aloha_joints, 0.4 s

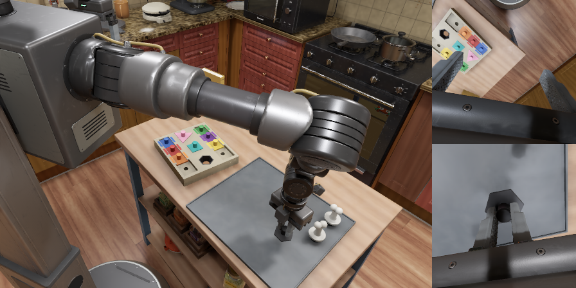R joints 66 94 -115 105 -41 -10 -55, 215 -614 84, 0 0 -100, -49 -87 0, 19. L joints 136 5 -92 125 -61 37 -141, 314 15 491, 0 0 -100, 0 100 0, 110. Torso joints 912. Base. Camera -353 -615 832, 72 28 -64, 38 -92 2
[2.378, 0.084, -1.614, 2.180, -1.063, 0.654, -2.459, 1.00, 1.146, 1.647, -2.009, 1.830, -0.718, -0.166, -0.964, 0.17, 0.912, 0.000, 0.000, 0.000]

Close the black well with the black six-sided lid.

[2.378, 0.087, -1.613, 2.182, -1.062, 0.654, -2.458, 1.00, 1.166, 1.465, -1.925, 1.988, -0.872, -0.321, -0.632, 0.00, 0.912, 0.000, 0.000, 0.000]
